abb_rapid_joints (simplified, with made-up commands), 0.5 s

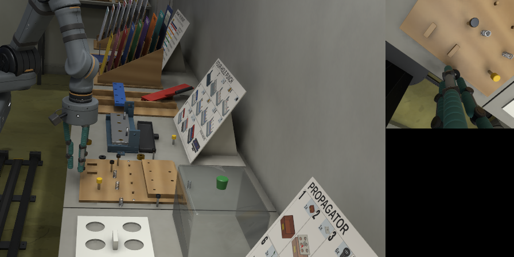R joints -36 82 23 131 -8 29 -137, 380 -114 41, 0 -1 -100, 100 -9 1, 26. Torso joints 712. Base. Camera 396 -1597 742, 19 92 -35, 98 -16 12
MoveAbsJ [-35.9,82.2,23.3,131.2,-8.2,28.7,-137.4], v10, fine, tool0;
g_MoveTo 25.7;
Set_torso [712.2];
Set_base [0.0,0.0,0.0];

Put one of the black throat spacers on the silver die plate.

MoveAbsJ [-47.2,71.4,22.5,125.6,-9.7,36.7,-98.0], v300, fine, tool0;
g_MoveTo 20.6;
Set_base [0.0,0.2,0.0];
